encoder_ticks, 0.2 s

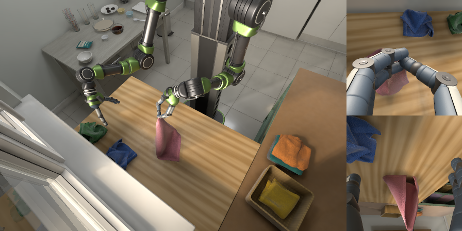R joints 15 21 92 39 -88 161, 600 -239 1012, -14 38 -91, -93 -36 0, 126, tips 0 -76 146, 12 74 147, -12 74 147. L joints -13 -10 131 45 -79 82, 493 34 1070, 68 -23 -70, -25 -96 8, 0, tips 0 2 140, 12 -3 143, -12 -6 145. Torso joints 708. Base. Camera 820 407 1833, -40 -35 -85, -57 82 -7
2216,2290,3098,2491,1046,3877,126,0,-76,146,12,74,147,-12,74,147,1895,1937,3543,2560,1154,2981,0,0,2,140,12,-3,143,-12,-6,145,708,0,0,2048

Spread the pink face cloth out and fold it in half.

2216,2290,3098,2491,1046,3878,126,0,-75,146,12,74,147,-12,74,147,1895,1937,3543,2560,1154,2981,0,0,-8,135,12,6,139,-12,5,139,708,0,0,2048
